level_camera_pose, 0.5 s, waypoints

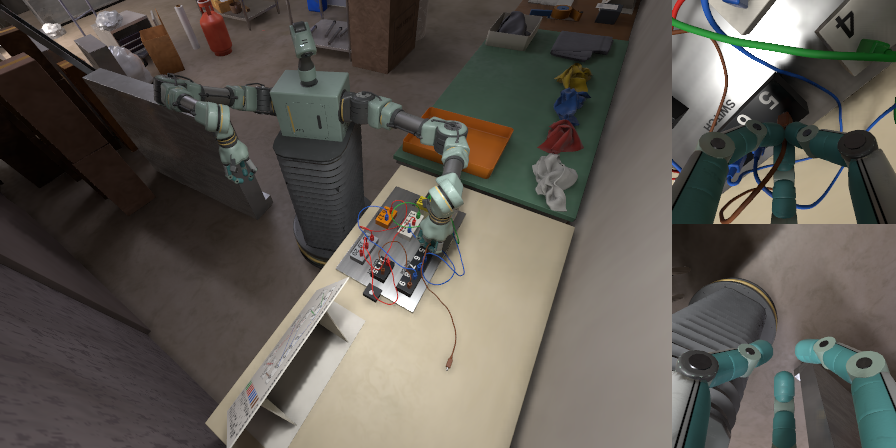R -395 719 762, 0 100 0, -96 0 28, 23, tips 0 -19 146, 17 9 147, -17 10 147. L 222 862 523, -3 100 -2, 76 3 65, 1, tips 0 10 145, 7 -4 144, -7 -4 145. Base. Camera 947, -8 80 59, 99 10 0
R401680440500600500404500528023t500500500i500500500m500500500 L555715381497600498576503565001t500500500i500500500m500500500 B500500500

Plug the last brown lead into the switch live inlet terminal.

L556715381497600498576503565000t500490495i487507492m511506493
